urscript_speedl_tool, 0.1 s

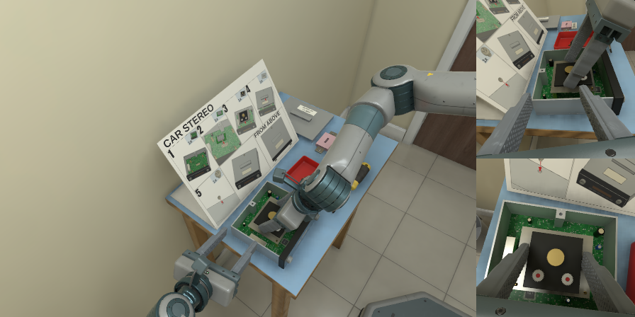R 42 765 436, -38 88 29, 59 -1 81, 79. L -50 715 343, 42 47 78, 88 0 -48, 70. Base. Camera 815, -5 77 64, 100 7 0

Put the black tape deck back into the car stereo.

speedl(in_tool([-0.002, 0.000, 0.004, 0.03, 0.02, 0.01]), a=5) # right
rq_move(67) # right
speedl(in_tool([0.000, 0.000, 0.000, 0.00, 0.00, 0.00]), a=5) # left
rq_move(115) # left
set_base([0.000, 0.000, 0.00])
